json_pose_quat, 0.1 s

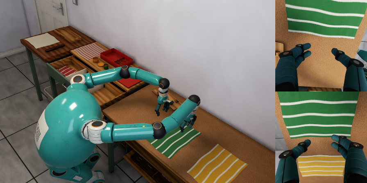R 655 -270 937, -2 4 -100, 93 37 0, 55, tips 0 -37 146, 12 35 147, -12 35 147. L 580 -78 934, 3 -6 -100, -92 -40 0, 55, tips 0 37 145, 12 -35 147, -12 -35 147. Base. Camera -116 -1160 2082, 33 72 -61, 92 -39 5
{"right": {"position": [0.655, -0.270, 0.937], "rotation": [0.018, -0.562, -0.827, -0.012], "gripper": 0.055, "thumb": [0.000, -0.037, 0.146], "index": [0.012, 0.035, 0.147], "middle": [-0.012, 0.035, 0.147]}, "left": {"position": [0.580, -0.078, 0.934], "rotation": [0.015, 0.835, -0.549, 0.027], "gripper": 0.055, "thumb": [0.000, 0.037, 0.145], "index": [0.012, -0.035, 0.147], "middle": [-0.012, -0.035, 0.147]}, "base": [0.000, 0.000, 0.000]}

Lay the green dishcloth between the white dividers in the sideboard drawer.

{"right": {"position": [0.655, -0.269, 0.938], "rotation": [0.017, -0.562, -0.827, -0.012], "index": [0.012, 0.035, 0.146], "middle": [-0.012, 0.036, 0.147]}, "left": {"position": [0.579, -0.077, 0.935], "rotation": [0.016, 0.835, -0.549, 0.028], "gripper": 0.056, "index": [0.012, -0.036, 0.147], "middle": [-0.012, -0.036, 0.146]}, "base": [0.007, -0.011, -0.011]}
